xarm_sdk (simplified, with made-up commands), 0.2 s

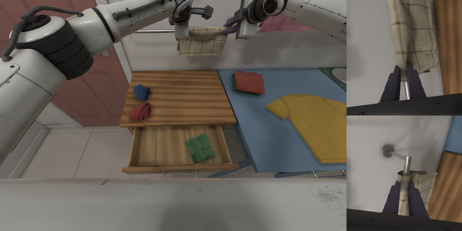R 774 -247 1107, 81 13 -57, -57 -1 -82, 16. L 769 -53 1106, 81 -16 -56, -57 -2 -82, 16. Base. Head 0 56. Camera 142 0 1330, 56 0 -83, 0 -100 0
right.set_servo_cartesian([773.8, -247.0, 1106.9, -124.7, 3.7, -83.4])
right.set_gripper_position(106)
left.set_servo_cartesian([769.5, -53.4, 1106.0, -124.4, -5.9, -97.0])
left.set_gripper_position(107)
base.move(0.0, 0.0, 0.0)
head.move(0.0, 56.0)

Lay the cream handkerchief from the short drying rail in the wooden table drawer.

right.set_servo_cartesian([771.9, -247.0, 1107.3, -125.0, 3.7, -83.4])
right.set_gripper_position(67)
left.set_servo_cartesian([766.8, -53.8, 1107.1, -124.7, -6.0, -96.9])
left.set_gripper_position(68)
head.move(-0.1, 55.9)
